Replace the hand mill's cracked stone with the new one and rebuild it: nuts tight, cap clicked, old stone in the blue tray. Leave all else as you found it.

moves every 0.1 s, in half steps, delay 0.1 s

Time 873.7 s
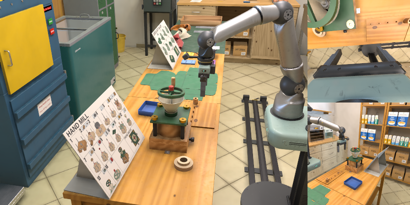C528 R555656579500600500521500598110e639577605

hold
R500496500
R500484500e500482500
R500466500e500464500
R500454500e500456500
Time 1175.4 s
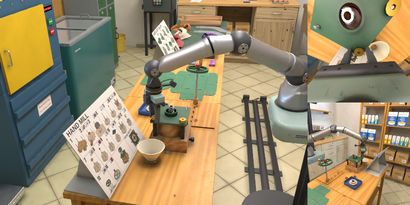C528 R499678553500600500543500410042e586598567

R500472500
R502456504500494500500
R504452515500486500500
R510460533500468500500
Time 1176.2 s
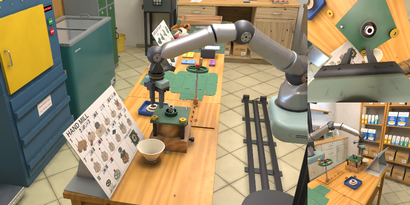C528 R502666564500600500575500434042e590588575

R525514583500414500500
R525520585502414498500
R523524585502414500500
R523530583500414500500
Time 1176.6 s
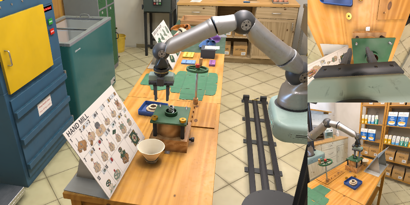C528 R508669583500600500600500494042e594581588

R525534585500412500500
R525540585500414498500
R525546585500414498500
R523556581500416500500
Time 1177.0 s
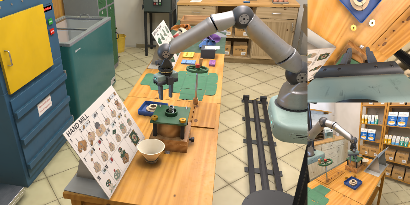C528 R513677602500600500583500556042e595579601

R522566577500420500500
R519574566500432500500
R515582552500448500500
R510578533500464500500e482538538
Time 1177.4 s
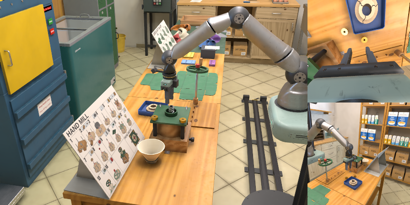C528 R518691619500600500537500593042e594584614

R504564517500482500500e483532524
R501542508502494500500e487522511
R500518502e496508502
R500504498500500500500
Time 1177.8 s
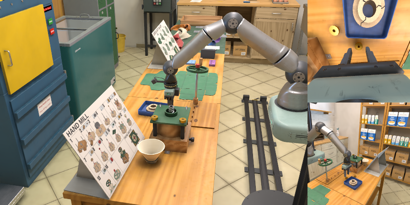C528 R519705624500600500520500598042e591591620

hold
hold
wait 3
R502512500
R502524500
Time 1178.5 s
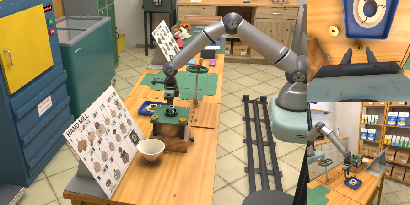C528 R519705623500600500520500598042e590591620

R500532500
R500532500
R500526500
R500518502
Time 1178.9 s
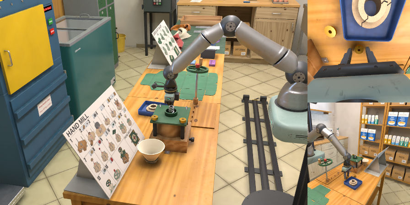C528 R520712623500600500520500598042e588594620

R500508502
hold
hold
R500500500500500500460
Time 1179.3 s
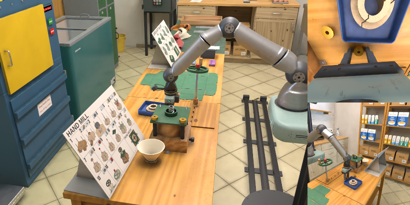C528 R520714623500600500520500598042e588596620

R500500500500500500460
R500500500500500500466
hold
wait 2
R500482500
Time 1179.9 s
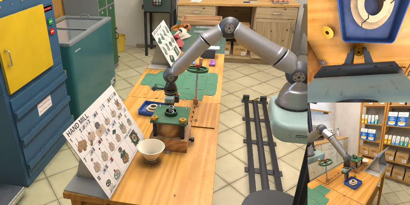C528 R520714623500600500520500598027e588596620

R500460498500496500500
R503436490500482500500
R506420483500466500500
R509418471500446500500
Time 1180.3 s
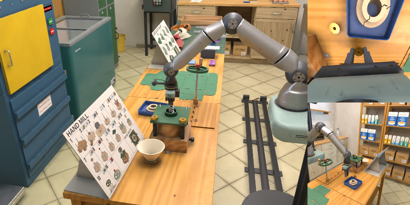C528 R520704622500600500510500599027e591591620

R514426461500428500500
R515438457500418498500
R515448457500416498500
R515456457500418500500
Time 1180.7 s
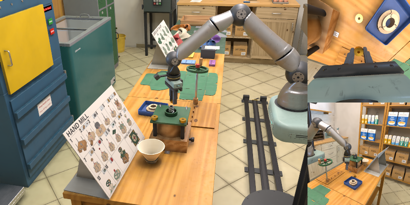C528 R523688614500600501456499590027e598581620

R515460457500418500500
R515464455500418500500
R515468457498418500500
R515470457500418500500e513494513
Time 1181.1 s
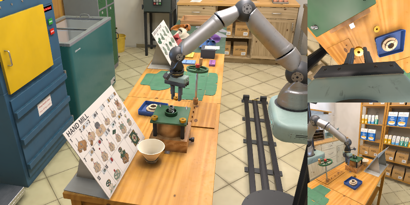C528 R526680604499600501411499546027e603576620

R515474457500418500500
R515476457500418498500
R515476457500416500500
R515478457500416500500
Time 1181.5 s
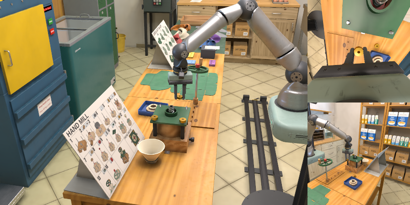C528 R530674595499600500401500484027e606575623

R515480457500418500500
R515484457498418500500
R515486457498418500500
R515490457500420500500
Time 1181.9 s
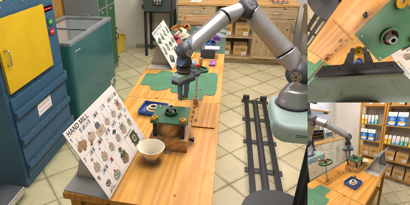C528 R533670585499600499430499428027e607575624

R514496459500424500500
R511506469500438500500e487518513
R506516481500458500500
R503522490500478500500
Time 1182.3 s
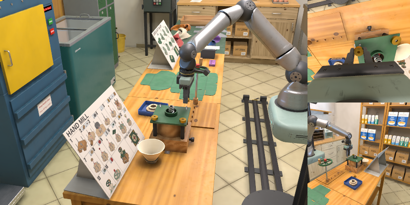C528 R536670577500600499475499403027e605577626

R503524494
R500516498
hold
hold
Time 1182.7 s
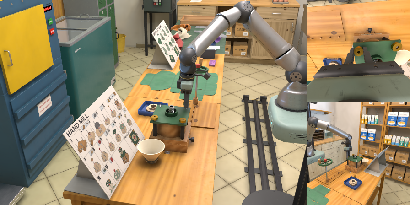C528 R536674576500600499481499402027e603580627

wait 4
R500504502
R500510502
R500512502
R500512500
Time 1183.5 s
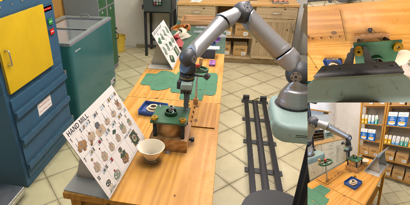C528 R536675577500600500481499402027e603580627

hold
hold
hold
R498500502500548500500
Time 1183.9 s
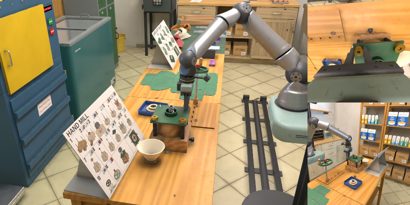C528 R536677577500600499481499402027e602581627

R500500502500596500500
R500500502500614500500
R500500502500616500500
R500500502500616500500
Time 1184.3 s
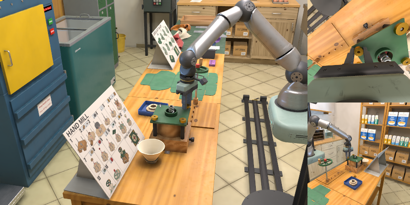C528 R536677577500600500431499428027e604576621

R500500502500614500500
R500500502500614500500e507484469
R500500502500614500500
R500500502500614500500
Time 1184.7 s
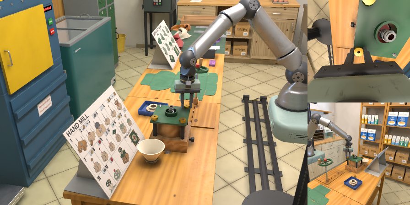C528 R536677577499600500400499507027e605572613

R500500502500614500500
R500500502500614500500
R500500502500614500500
R500500502500614500500
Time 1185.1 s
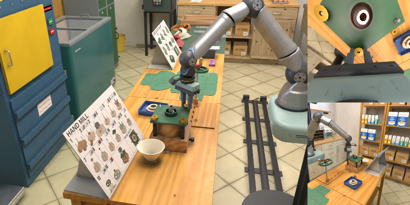C528 R536677577500600500442500581027e607569604

R500500502500614500500
R500500502500614500500
R500500502500614500500
R500500502500614500500
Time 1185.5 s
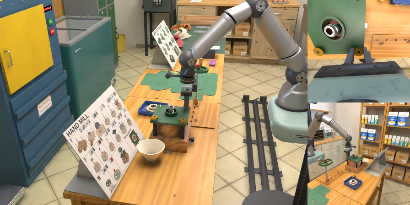C528 R536677577500600500525500597027e608567596

R500500502500614500500
R500500502500614500500e502498478
R500500502500614500500
R500500502500614500500
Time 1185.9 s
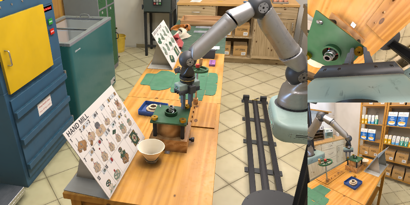C528 R536677577500600500590500543027e609566590

R500500502500614500500
R500500502500614500500
R500500502500614500500
R500500502500614500500
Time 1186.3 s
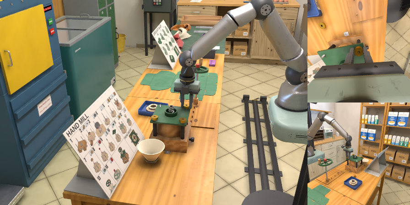C528 R536677577500600500591500458027e610566584

R500500502500606500500
R500500502500564500500
R500500502500522500500
hold
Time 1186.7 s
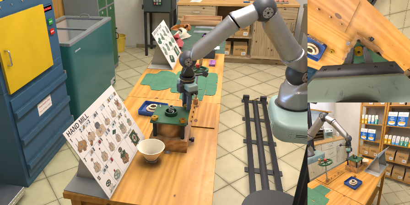C528 R536677577500600499541499409027e611567578

hold
R500500502500498500515
hold
hold
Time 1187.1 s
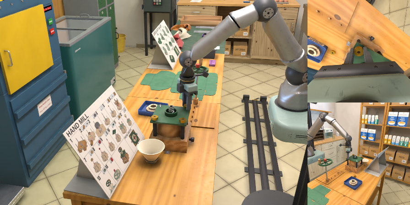C528 R536677577500600499539500408041e611567578

R500500498
R500500498500492500500
R500500498500450500500
R500500500500406500500
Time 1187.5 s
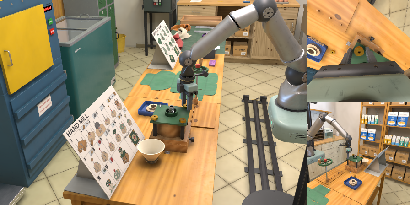C528 R536677577500600499542499409042e611567578

R500500502500386500500
R500500500500384500500
R500500500500382500500
R500500500500382500500e496500538
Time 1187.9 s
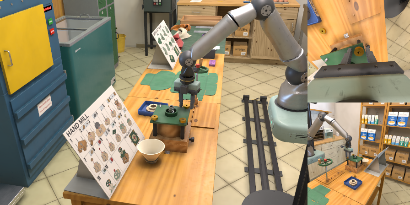C528 R536677577500600500594500467042e610566584

R500500500500384500500
R500500500500384500500
R500500498500384500500
R500500500500384500500
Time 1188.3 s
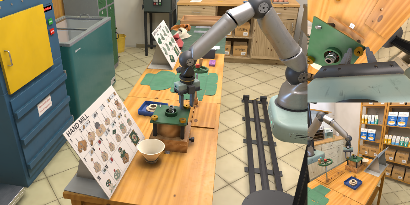C528 R536677577500600500585500553042e609566591

R500500502500382500500
R500500500500382500500
R500500500500384500500
R500500500500384500500e494510540
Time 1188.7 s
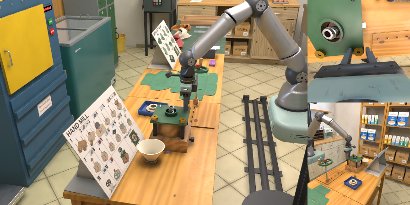C528 R536677577500600500511500599042e608567598

R500500500500384500500
R500500500500382500500
R500500500500382500500
R500500500500384500500
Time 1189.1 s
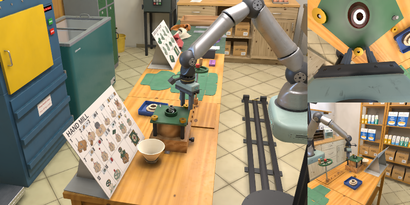C528 R536677577499600500429500571042e607569606

R500502500500384500500
R500502500500388500500
R500500500500408500500e492516535
R498500500500434502460
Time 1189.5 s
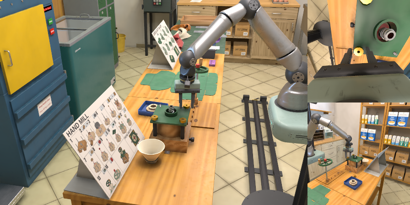C528 R536677577500600500400500490042e605573614

R500500500500466502460
R500500498500490500470
hold
R500500500500508500500
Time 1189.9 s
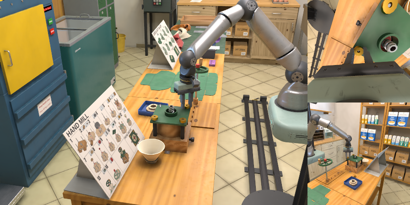C528 R536677577500600500408499460027e604574618

R500500500500548500500
R500500498500590500500
R500500498500608500500
R500500498500612500500
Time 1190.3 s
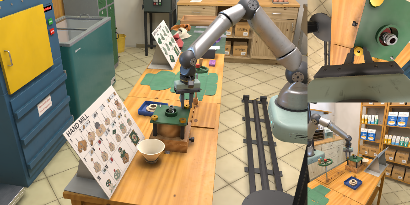C528 R536677577499600500400499494027e605572614

R498500500500614500500
R498500500500612500500
R498500500500612500500
R498500500498612500500e503494474
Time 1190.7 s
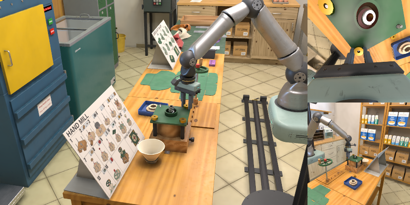C528 R536677577499600500430499572027e607569605

R496500500498612500500
R496500500500612500500
R496500502500612500500
R496500502498612500500
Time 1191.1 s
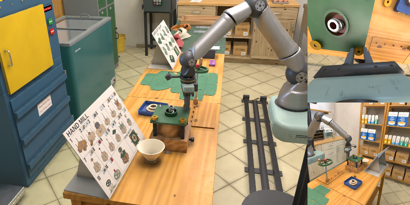C528 R536677577500600500509500600027e608567598

R496500502500612500500
R498500502500612500500
R498500504500612500500
R498500504500612500500
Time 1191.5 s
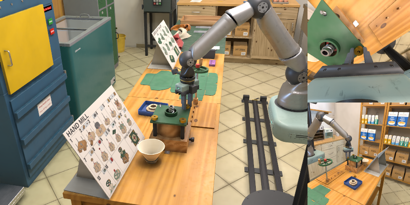C528 R536677576500600500581500559027e609567591

R498500504500612500500
R500500504500612500500e503500476
R500500504500612500500
R500500504500614500500
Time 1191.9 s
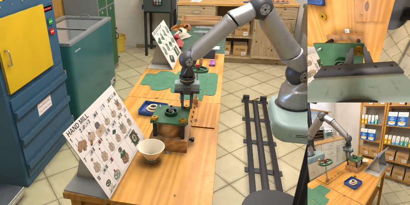C528 R536677576500600499598500478027e610566585

R500500504500612500500
R502500504500604498500
R502500502500564500500
R502500502500522500500
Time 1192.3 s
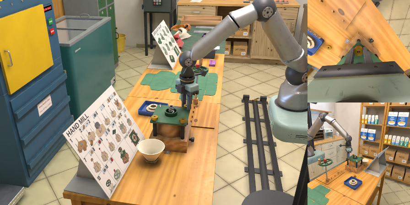C528 R536677576500600499549500413027e610567578

hold
hold
R502500502500500498515
hold
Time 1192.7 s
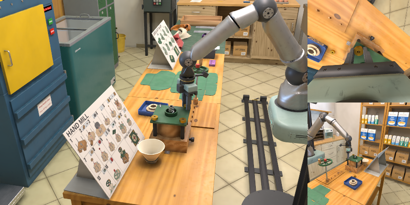C528 R536677576499600499540500408027e611567577

hold
hold
R500500500500472500500
R500500500500424500500
